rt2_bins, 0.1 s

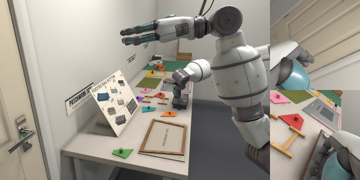R 745 -292 45, 0 0 -100, 0 -100 0, 21, tips 24 28 133, 26 86 136, 9 54 88. L 839 366 588, 89 -45 -9, -43 -88 19, 119, tips 21 14 152, 30 -130 154, 6 -130 154. Base. Camera 672 1017 636, 26 -89 -36, -96 -28 -1

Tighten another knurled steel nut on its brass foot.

0 128 128 128 128 128 129 214 128 128 128 127 128 128 128 128 128 128 128 128 128 128 128 0 128 128 128 128 128 128 128 128 128 128 128 128
